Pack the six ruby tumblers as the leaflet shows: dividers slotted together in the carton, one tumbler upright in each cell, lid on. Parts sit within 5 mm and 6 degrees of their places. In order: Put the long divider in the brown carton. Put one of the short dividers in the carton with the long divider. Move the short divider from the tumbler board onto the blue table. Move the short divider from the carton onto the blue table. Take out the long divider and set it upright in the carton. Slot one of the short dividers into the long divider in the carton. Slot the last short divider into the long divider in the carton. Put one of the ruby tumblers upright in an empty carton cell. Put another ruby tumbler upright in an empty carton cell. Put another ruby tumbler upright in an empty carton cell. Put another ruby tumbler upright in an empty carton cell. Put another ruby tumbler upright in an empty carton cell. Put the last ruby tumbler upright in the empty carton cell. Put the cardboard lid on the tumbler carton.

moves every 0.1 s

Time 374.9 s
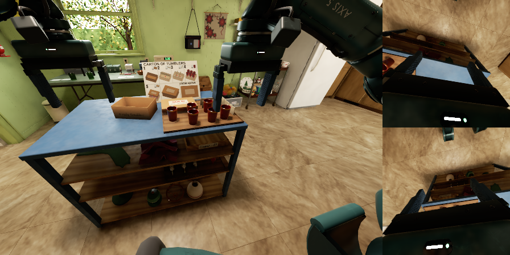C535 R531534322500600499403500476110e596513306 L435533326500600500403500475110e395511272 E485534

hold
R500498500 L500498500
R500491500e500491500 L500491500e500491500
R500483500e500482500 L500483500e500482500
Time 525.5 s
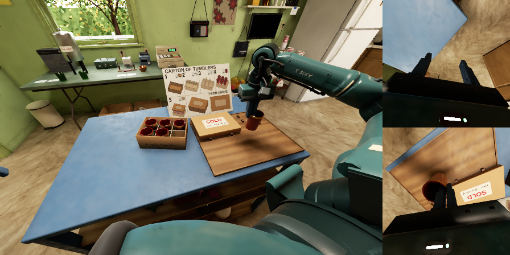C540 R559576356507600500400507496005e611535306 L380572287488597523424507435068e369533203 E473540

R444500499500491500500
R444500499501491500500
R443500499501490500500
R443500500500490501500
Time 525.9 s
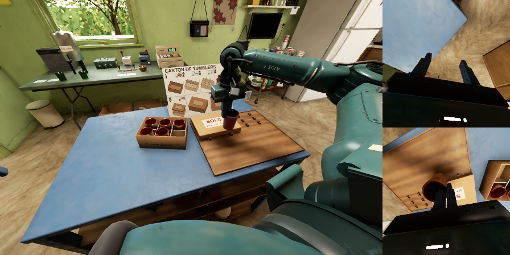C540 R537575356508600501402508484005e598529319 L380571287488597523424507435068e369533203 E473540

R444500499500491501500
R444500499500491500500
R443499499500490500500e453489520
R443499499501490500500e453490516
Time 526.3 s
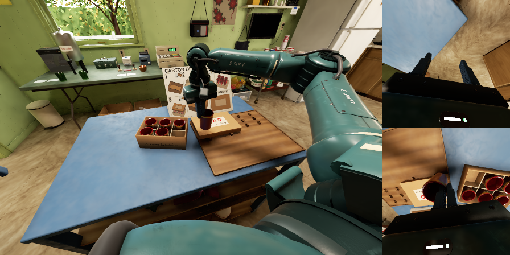C540 R510575356507600502406508468005e578525330 L380571287488597523424507435068e370533203 E473540

R444500499501491500500e451493513
R446504499500491501500
R449507499500492501500
R462509500501495500500
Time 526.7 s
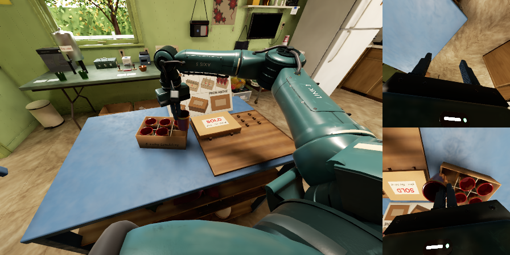C540 R487577356507600503410508457005e557524335 L380571287488597523424507435068e370533203 E473540

R476510500
R488507500
hold
hold
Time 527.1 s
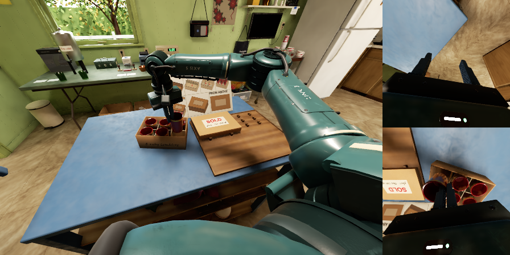C540 R482580357507600504410508456005e550525336 L380571287489597524424507435068e370533203 E473540

hold
hold
R501511501499499500500
R501524502
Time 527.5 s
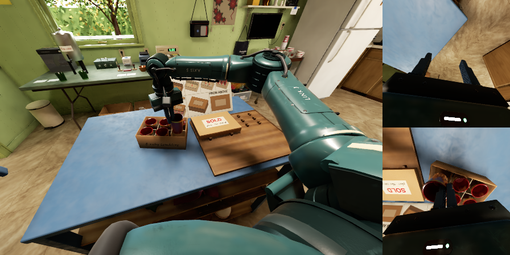C540 R482583357507600503411508455005e551526336 L380571287489597524424507435068e370533203 E473540

R501533502499500500500
R500534500
R500533500
R499530500
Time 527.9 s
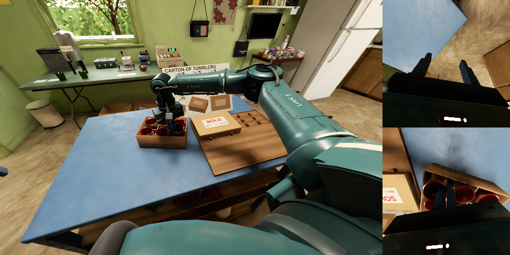C540 R483596357507600502411507456005e550533337 L380571287489597524424507435068e370533203 E473540

R499521500
R500513500
R500506500
hold
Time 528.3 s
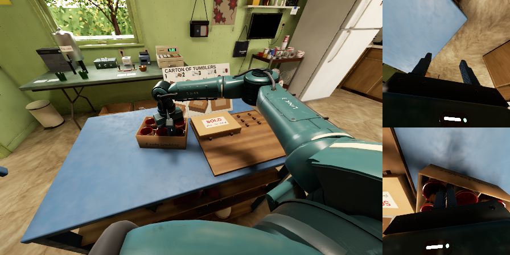C540 R482603357507600503411507456005e550536337 L380571287489597524424507435068e370533203 E473540

hold
R500500500
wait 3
R500500500500500500514 L509503512500501501460
R500498500500500500508 L518506524501501501460
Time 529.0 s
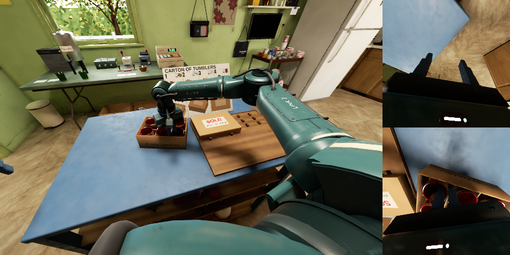C540 R482603357507600503411507455011e550536337 L382572289488596524424507435065e369533205 E473540

R501490500 L526508535501501501460
R501479501500500501500 L531510540501501502460
R502470507502499502500 L534511543501501503460
R503469515504498504500 L533510544501502503462
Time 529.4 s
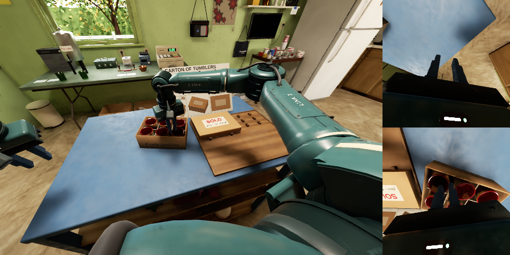C540 R483595358506600504411507455013e551532337 L395576306485596525423505437029e371532224 E473540

R504479528506496507500 L533510544501502502500e514497550
R505491540509494509500 L533510544502501502500e518498549
R506497545511493510500 L533511544502501502500e522499548
R507499545511493510487 L533511544502502502500
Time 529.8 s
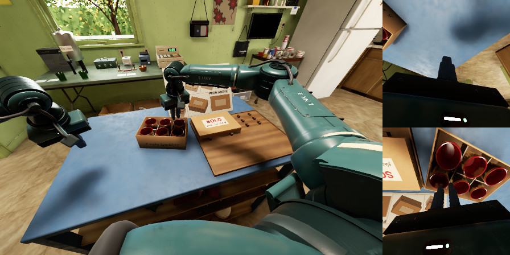C540 R486589376490598518415501447013e558531336 L411581327482595527421503439000e379531246 E473540

R508499547511494510500 L533510543502502502500
R507499546511494509500 L533510543501502503500
R506500537508496506500 L533510544501502503500
R505500527504498503500 L531510543502501502500
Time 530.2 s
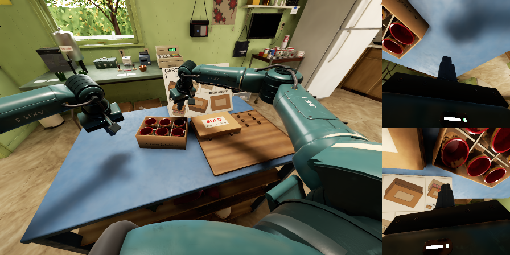C540 R489589394479593529419500442000e562535336 L426586346479594529420500441000e394533265 E473540

R502500514 L525509535502501502500
L518506525
L510502513
L503500504
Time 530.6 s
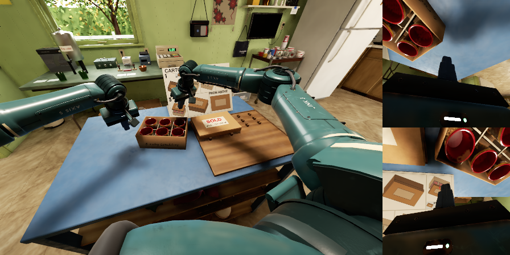C540 R489588396478593530419500441000e562535336 L433588355478593530419500441000e405535275 E473540

hold
L499500500
B500500499
B500496491
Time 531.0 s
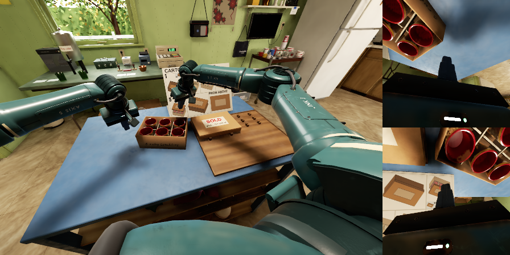C540 R489588396478593530419500441000e562535336 L433588355478593530419500441000e405535274 E473540

B500489475
B499482458
B498476445
B498473437
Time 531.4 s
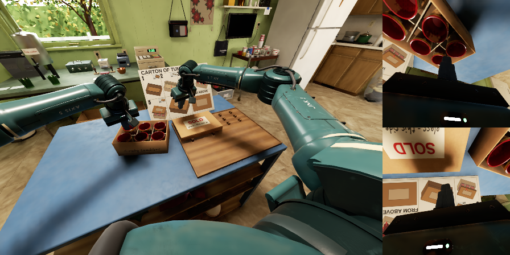C540 R489588396478593530419500441000e562535336 L433588355478593530419500441000e406535274 E473540

B498472434
B498474437
B499478446
B499483460
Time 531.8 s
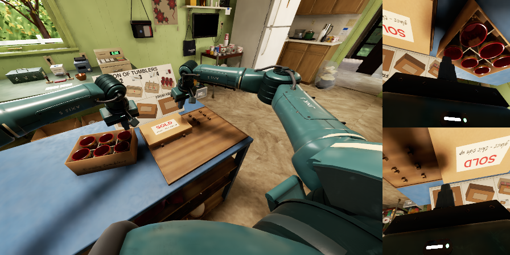C540 R489588396478593530419500441000e559535336 L433588355478593530419500441000e403535272 E473540

B499490476
hold
hold
hold
